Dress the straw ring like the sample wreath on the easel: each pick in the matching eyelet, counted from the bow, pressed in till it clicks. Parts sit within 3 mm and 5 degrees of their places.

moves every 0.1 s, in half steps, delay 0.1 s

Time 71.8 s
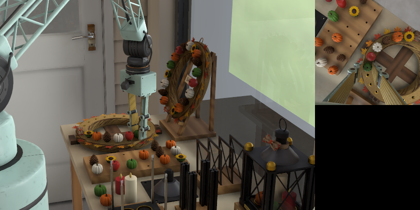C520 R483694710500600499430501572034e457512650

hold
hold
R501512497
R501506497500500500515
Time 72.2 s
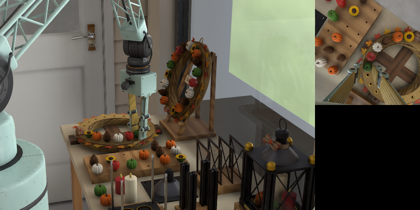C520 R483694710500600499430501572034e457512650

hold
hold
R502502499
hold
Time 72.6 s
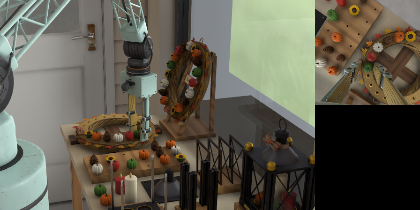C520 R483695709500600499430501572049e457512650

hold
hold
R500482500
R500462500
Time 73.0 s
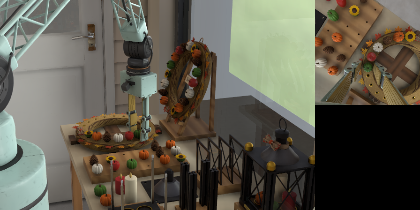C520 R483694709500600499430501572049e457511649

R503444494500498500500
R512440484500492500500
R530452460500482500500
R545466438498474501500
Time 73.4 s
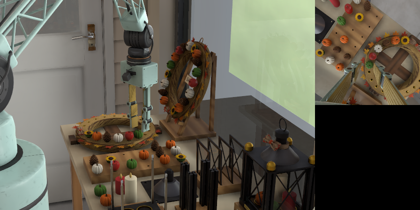C520 R486682705501600500426500567049e457501643

R554490424498470501500
R553506427498472501500
R543520439498476501500
R533526456497482499500
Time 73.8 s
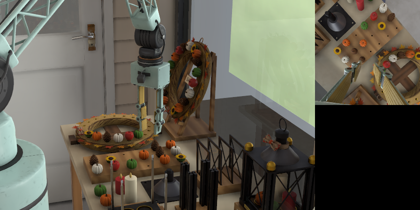C520 R497682690500600501414499550049e466497636

R518526474497490499500
R508520489497496499500
R503512496
hold
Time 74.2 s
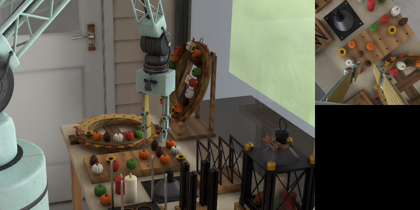C520 R499686687499600499411500546049e470500636

hold
hold
R501514502
R501530502
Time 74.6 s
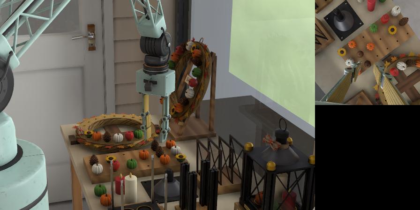C520 R499687687500600499411500546049e470500637

R501542502
R500540500500500500460
R500532500502500499460
R500520500502500499460
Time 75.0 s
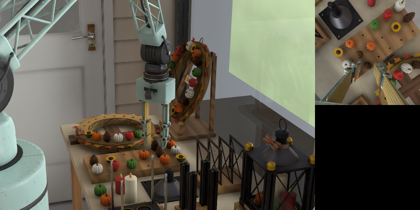C520 R499696687500600499411500546045e471507640

R499508498502500499460
R500502500500500500468
hold
hold
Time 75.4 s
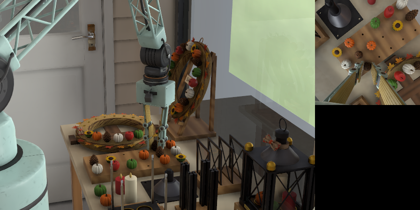C520 R499696687500600499411500546029e471507640

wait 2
R500486500
R498466501
R497438504
R496420509
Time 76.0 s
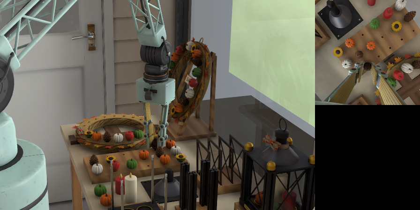C520 R499692687500600499411500546029e470502638

R491420528
R486432552
R478460575
R471484587
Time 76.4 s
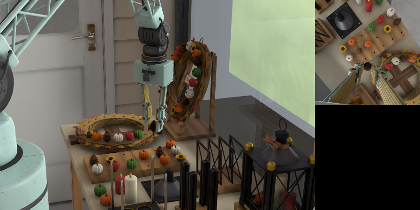C520 R497676695500600499411500546029e463495637

R472506589
R474516581
R479524565504502500500
R485528547
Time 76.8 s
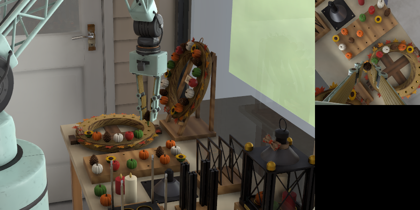C520 R491676712500600497411501546029e458504645

R491526526504500500500
R497520511
R497510504
R499504503
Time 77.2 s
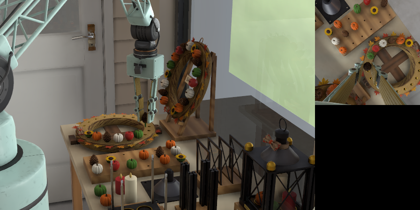C520 R489681717500600499411501547029e458508647

hold
hold
R501516502
R499530503
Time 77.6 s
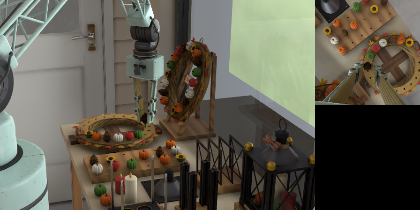C520 R489681718500600499411500546029e458509648

R499538503
R500534500
R500530500
R500530500
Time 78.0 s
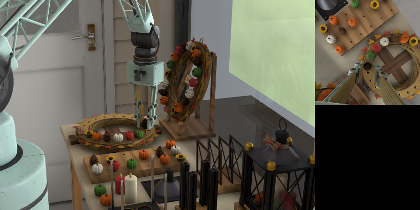C520 R489689718500600499411500546029e459514650

R500524500
R502524499
R500520500
R500518500
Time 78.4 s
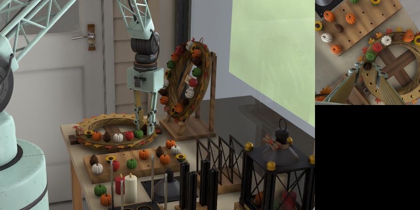C520 R489694718500600499411500546029e459517652

R501518497
hold
hold
R501512497
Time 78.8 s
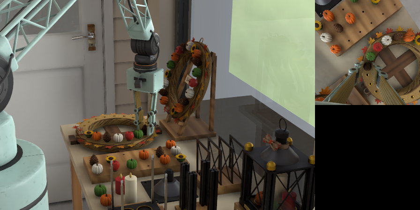C520 R489694718500600500411500546029e459517651

R501506497500500500520
hold
hold
hold
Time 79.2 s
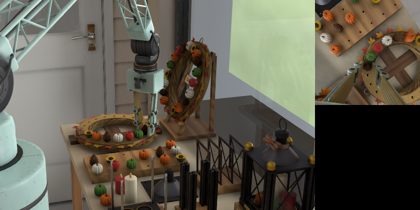C520 R489695718500600500411500546048e460517651

hold
hold
hold
hold
R500482500
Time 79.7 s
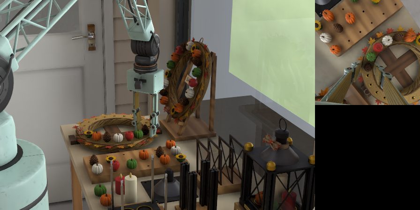C520 R489695718500600500411500546049e460517651

R500464500
R503446498
R510444490
R531450469498498501500
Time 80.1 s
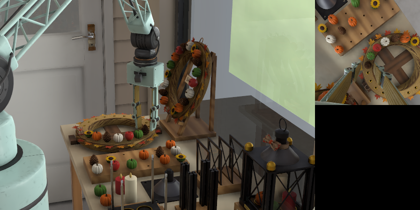C520 R490685717500600500411500546049e459510648

R550464446498496501500
R563482432498496501500
R566494426498496501500
R562506431498496501500
